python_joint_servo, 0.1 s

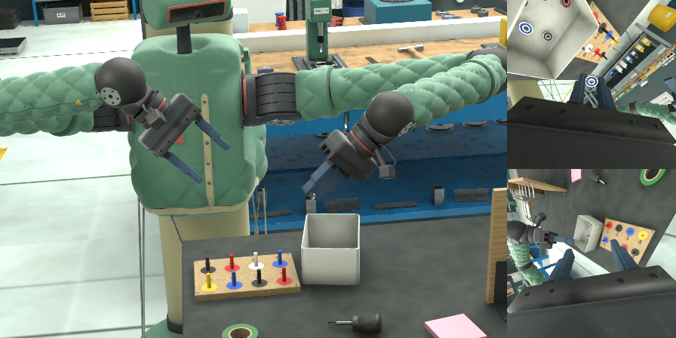R joints 106 29 -85 92 124 -63 37, 786 103 272, -1 68 -73, 43 -66 -62, 67. L joints 120 68 -111 110 -42 64 -121, 695 294 165, 2 -71 -71, 44 -63 64, 21. Torso joints 475. Camera 2144 209 778, -93 -2 -36, 0 100 -5
right.servo_j([1.854, 0.500, -1.480, 1.602, 2.163, -1.101, 0.647])
right.gripper.move(0.067)
left.servo_j([2.102, 1.192, -1.934, 1.923, -0.728, 1.125, -2.104])
left.gripper.move(0.021)
torso.move(0.475)

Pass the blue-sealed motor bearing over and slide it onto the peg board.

right.servo_j([1.770, 0.503, -1.413, 1.644, 2.184, -0.999, 0.560])
right.gripper.move(0.064)
left.servo_j([2.067, 1.238, -1.901, 1.946, -0.637, 1.031, -2.085])
left.gripper.move(0.018)
torso.move(0.474)
